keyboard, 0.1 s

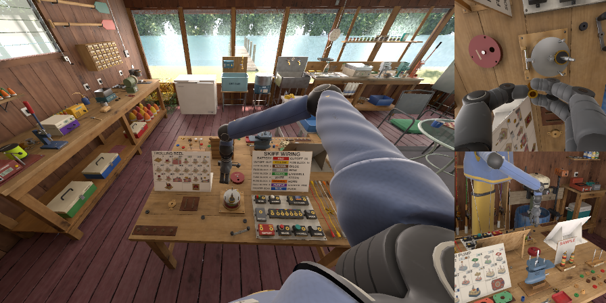R -8 771 651, -1 100 2, -22 2 -98, 2, tips 0 -14 158, 15 9 159, -15 12 160. Base. Camera 936, 0 64 77, 100 0 0

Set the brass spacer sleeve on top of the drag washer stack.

> d8 r5 s24 q2 x2
